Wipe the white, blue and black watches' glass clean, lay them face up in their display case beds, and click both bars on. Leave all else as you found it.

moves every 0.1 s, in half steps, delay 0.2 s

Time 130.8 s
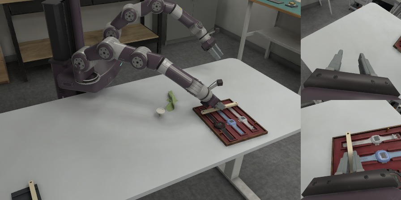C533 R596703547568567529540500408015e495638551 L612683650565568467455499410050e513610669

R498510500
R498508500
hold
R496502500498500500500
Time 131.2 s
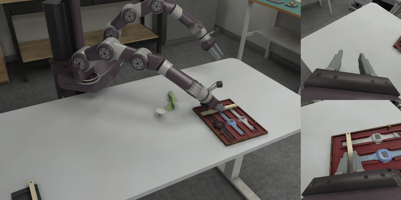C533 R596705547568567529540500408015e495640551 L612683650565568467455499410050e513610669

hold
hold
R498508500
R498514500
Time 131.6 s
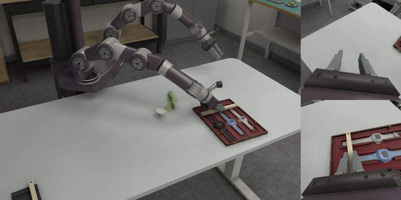C533 R596705547568567529540500408015e495640551 L612683650565568467455499410050e513610669

R498520500
R498526500
R498532500
R496536500
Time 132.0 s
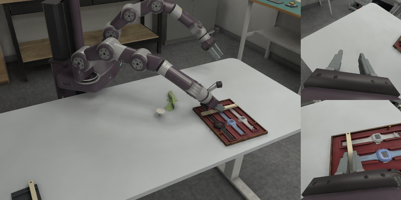C533 R596705547569566529540499408015e495641551 L611683651565568467455499410050e513610669

R496538500
R496536500
R496526500
R496514500
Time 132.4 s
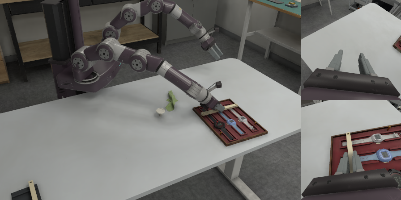C533 R596705547570566529540499408015e495642551 L611683651565568467455499410050e513610669

R496502500
R496490500
R496488500
hold
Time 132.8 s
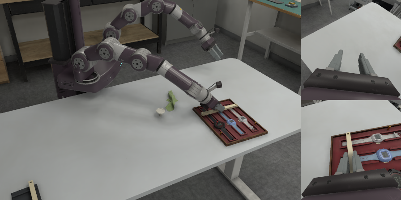C533 R596705547569566529540499408015e495640551 L612684650565568467455499410050e513610669

hold
hold
R498494500498500498520
hold
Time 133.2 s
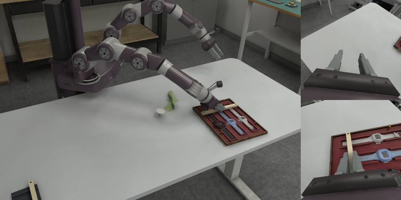C533 R595704547568567530540500408015e495639551 L612683650565568467455499410050e513610669

hold
hold
hold
R498502500
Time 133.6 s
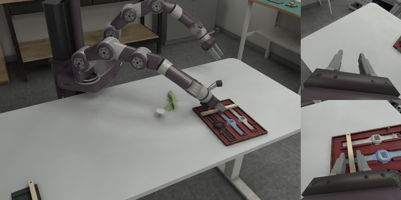C533 R595704547569567529540499408035e495639551 L611683650565568467455499410050e513610669

R496502500
R492480500
R482458493500502500500
R457450476500506500500
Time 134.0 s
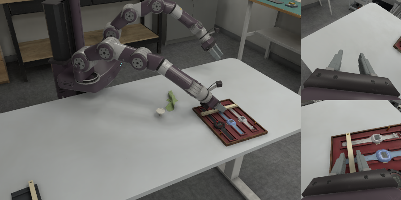C533 R595704547568567529540499408035e495639551 L612683650565568467455499410050e513610669

R430458458500510502500
R413472447500516502500
R407490441502520502500
R405498439502520502500
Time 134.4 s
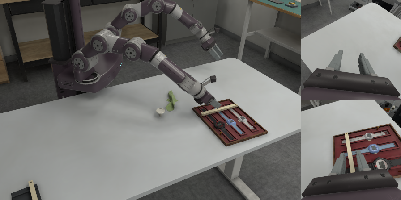C533 R582694539571567523532499405035e485623550 L611683650565568467455499411050e513610669

R405500439500520502500
R405500439500520502500
R405500439500520502500e440482495 Le502500500
R405500439500520502500
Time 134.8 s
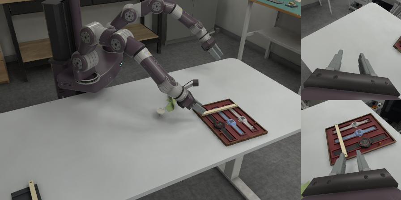C533 R564693527573567514519499402035e474616548 L612683650565568467455499411050e513610669

R407498441500522502500
R405498441502522502500
R405500439502520502500
R405500439500520502500
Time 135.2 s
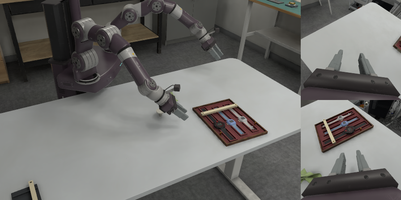C533 R544693514575567502503500400035e461612548 L611683650565568467455499411050e513610669

R405500439500522502500
R405500439500522502500
R405498439500522502500
R405498439500520502500
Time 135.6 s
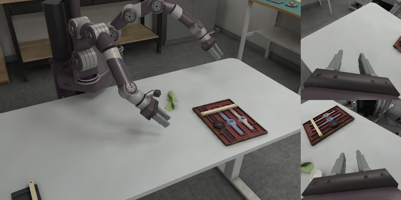C533 R524693501574567491487500401035e449609547 L611683650565568467455499411050e513610669

R405498439500520502500
R403500439500522502500
R403498439500522502500
R405498439500522502500e471490478 Le498502500
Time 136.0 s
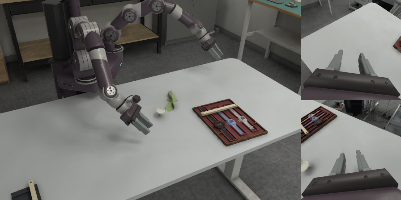C533 R503692487571567479472500404035e440607546 L611683650565568467455499411050e513610669

R403500439500522500500
R403498441500522500500
R403496439500522502500
R403498439500522502500
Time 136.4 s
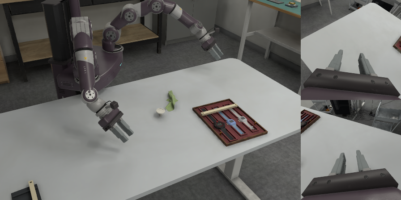C533 R483692474567567468457500410035e433606542 L611683650565568467455499410050e513610669

R403498441500522502500
R403498441500522502500
R401498439500522500500
R403496439500522500500
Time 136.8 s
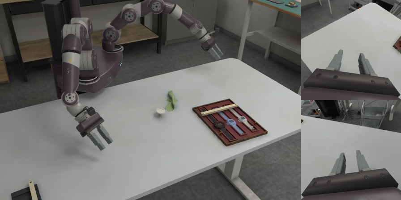C533 R462692461561568458444500417035e426606537 L611683650565568467455499411050e513610669

R401496441500524502500
R401498441500522502500
R401498441500522500500
R401496441500522500500
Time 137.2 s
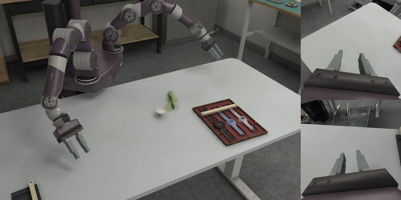C533 R441691448553568450431500428035e418608531 L611683650565568467455499411050e513610669

R403496441500522502500
R401496441498524502500
R399496443498524502500
R401496443500522500500
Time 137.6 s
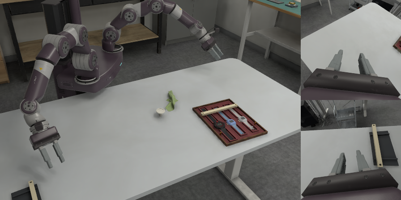C533 R420691434545568443421501439035e410613524 L611683650565568467455499410050e513610669

R407496445500520500500
R442498467498514502500
R478498491
hold
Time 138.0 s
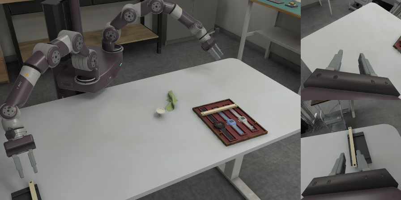C533 R401691422536569437413501451035e402619517 L611683650565568467455499410050e513610669

hold
hold
hold
hold
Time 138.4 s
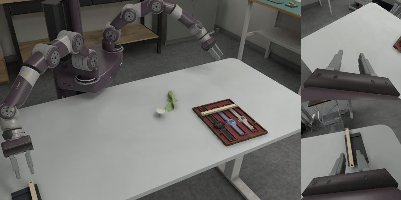C533 R400691422535568436412500452035e401620517 L611683650565568467455499410050e513610669

hold
R502496502
hold
R500498502
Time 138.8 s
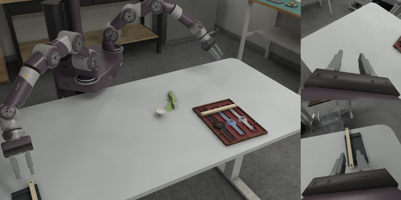C533 R400691422535568436412500453035e401620517 L611683650565568467455499410050e513610669

hold
R511504483500500500491
R535516448
R548526426500500498500
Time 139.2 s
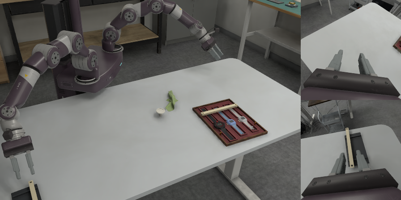C533 R400691421535568436412500453035e401620517 L611683650565568467455499410050e513610669

R548532426
R537534446
R517534475
R504532494
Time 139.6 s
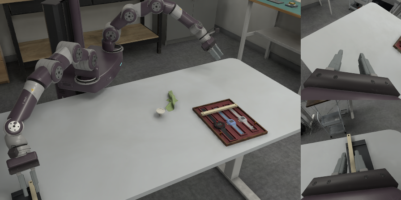C533 R410698406535569437412501452026e405631507 L611683650565568467455499410050e513610669

R500530502
R498520502
hold
hold
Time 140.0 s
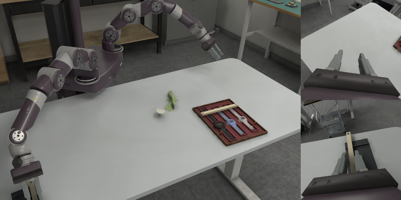C533 R411705405535568436412501452026e406639504 L611683650565568467455499410050e513610669

hold
R500498502
R500498502500500500474
hold
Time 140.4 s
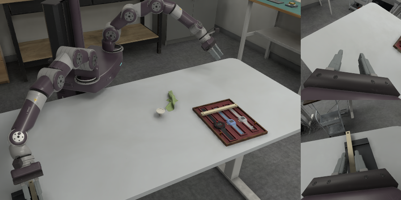C533 R411705404535568436412501452026e406640504 L611683650565568467455499410050e513610669

hold
hold
R498494502
R498474502
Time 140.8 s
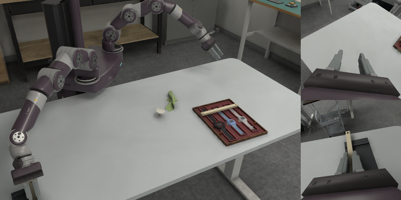C533 R411706404535568436412501452015e406640504 L611683650565568467455499410050e513610669

R502450504
R513432515500496500500
R527424529500492500500
R547446551500486500500
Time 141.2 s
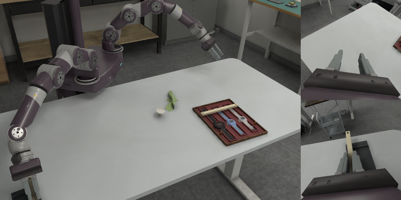C533 R412699405535568436412500452015e406636505 L611683650565568467455499410050e513610669

R567476568500480500500
R574492574502478500500
R578498576502476500500
R576498576502476500500
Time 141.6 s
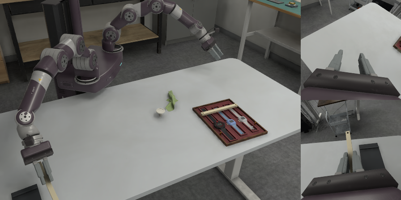C533 R424690416542568439418500443015e410622511 L611683650565568467455499410050e513610669

R576498578502478498500
R576498578502478498500e528478540 Le500498500
R576500578500476500500
R578500578500476500500
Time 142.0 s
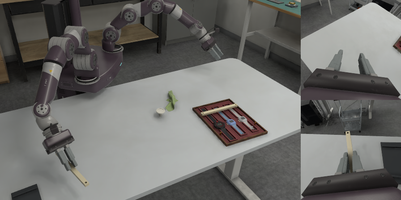C533 R440689433551568447428500431015e417613520 L611683650565568467455499410050e513610669

R578498578502478498500
R574498576502478498500
R574498576502476500500
R576498578500476500500
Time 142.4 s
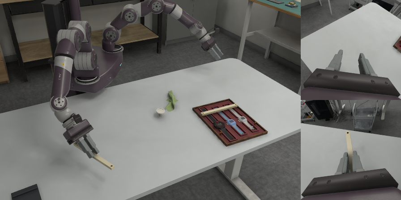C533 R457689449559568456440500420015e423609529 L611683650565568467455499410050e513610669

R574498578500478498500
R576498578502478498500
R576498578502478500500
R576498578500476500500
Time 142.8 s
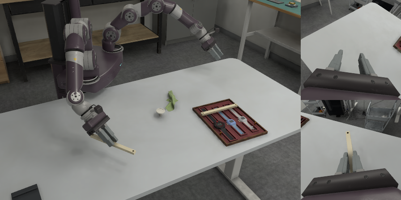C533 R474689465565568466454500411015e428605536 L611683650565568467455499410050e513610669

R572498578500476498500
R574498578500478498500
R574498578500478500500e527488517
R574498576502478500500e532482508 Le504500500
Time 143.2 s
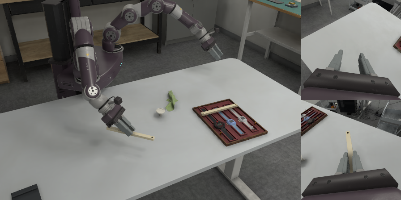C533 R490689482570568477469500405015e434603543 L611683650565568467455499410050e513610669

R568498572502478498500e530488508 Le502504500
R542500546500486498500
R511498517
hold
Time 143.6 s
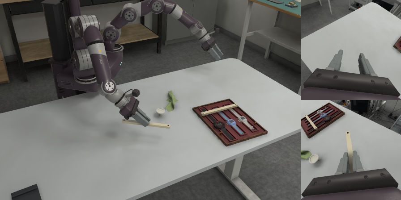C533 R505689497572568488484500401015e440600546 L612684650565568467455499410050e513610669

hold
B500501501
B503509506
R500498502 B507523514
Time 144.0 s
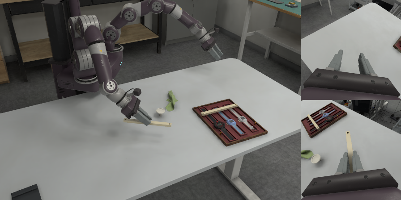C533 R506689498572568489485500401015e440600547 L611683650565568467455499410050e513610669

B511537522
B513546528
B514549530
B513545528
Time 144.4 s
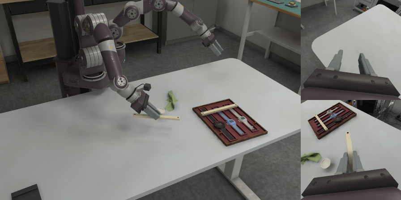C533 R518690513573568493490500401015e448600556 L616683670567568471460500408050e517610681

B511535522
B506520513
B505506506
B514500508
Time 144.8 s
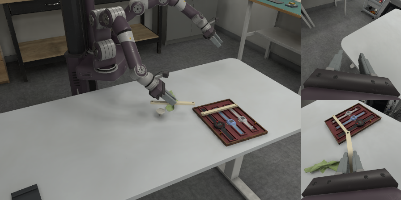C533 R536689538573568498497500400015e464600576 L622684702569568475467499406050e521610706

B529499517
B542499524
B551499528
B551499529
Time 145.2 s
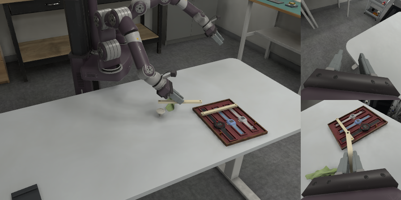C533 R548689540574568501501500400015e473600577 L627682707570568478471500404050e526610709

B544499526
B532499519
B517500509
hold
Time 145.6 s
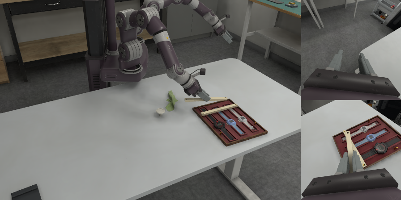C533 R579690547573568507509500400015e501600579 L644684721571569484479499402050e542610714

hold
hold
hold
hold
